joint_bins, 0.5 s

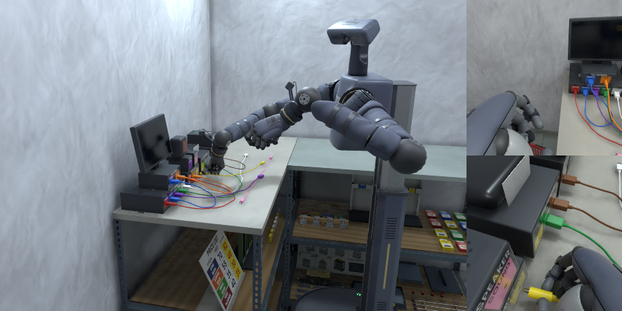R joints 70 10 -89 62 -136 88 -11, 668 -94 19, 50 20 -84, -14 -94 -31, 2, tips 17 34 107, 19 56 108, 6 45 65, -10 43 57, -21 42 52. L joints 133 110 -109 134 -95 70 -123, 399 360 289, 17 -47 -86, -94 -34 0, 15, tips 17 -26 106, 17 -69 108, 6 -43 74, -10 -40 66, -21 -40 59. Torso joints 768. Base. Camera 356 1632 636, 10 -95 -29, -99 -10 0

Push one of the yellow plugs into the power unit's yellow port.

129 124 129 115 129 123 121 1 128 128 128 128 128 128 128 128 128 128 127 129 128 127 129 128 127 127 127 128 127 129 41 128 128 128 128 128 128 128 128 128 128 128 128 128 128 128 128 128 128 128
